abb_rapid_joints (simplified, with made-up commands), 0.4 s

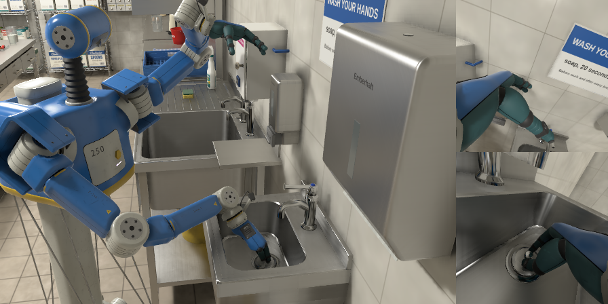R joints 54 9 -63 74 10 -83 118, 627 87 871, 25 30 -92, 78 -63 1, 6, tips 16 33 124, 15 62 125, 7 45 63. L joints 91 96 -33 124 79 -93 131, 484 262 1464, 73 -46 -51, -51 -86 5, 96, tips 15 12 123, 21 -106 124, 4 -106 125. Torso joints 661. Base. Camera 959 -894 1734, -38 82 -44, 91 42 0
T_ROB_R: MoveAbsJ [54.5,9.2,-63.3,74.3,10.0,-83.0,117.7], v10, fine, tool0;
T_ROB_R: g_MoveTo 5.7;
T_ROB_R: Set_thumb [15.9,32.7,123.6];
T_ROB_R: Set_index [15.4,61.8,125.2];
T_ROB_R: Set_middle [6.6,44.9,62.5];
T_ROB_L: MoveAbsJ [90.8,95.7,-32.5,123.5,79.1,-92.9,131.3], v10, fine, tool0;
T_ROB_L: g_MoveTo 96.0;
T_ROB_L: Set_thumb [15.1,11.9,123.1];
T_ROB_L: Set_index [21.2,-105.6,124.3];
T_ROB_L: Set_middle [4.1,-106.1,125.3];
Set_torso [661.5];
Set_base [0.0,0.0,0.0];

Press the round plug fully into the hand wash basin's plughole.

T_ROB_R: MoveAbsJ [54.5,9.3,-63.0,75.0,10.4,-84.1,117.3], v10, fine, tool0;
T_ROB_R: g_MoveTo 27.9;
T_ROB_R: Set_thumb [15.0,13.7,123.4];
T_ROB_R: Set_index [14.6,80.5,124.8];
T_ROB_R: Set_middle [6.6,41.9,66.5];
T_ROB_L: MoveAbsJ [91.1,95.6,-32.5,123.5,79.1,-93.2,131.3], v20, fine, tool0;
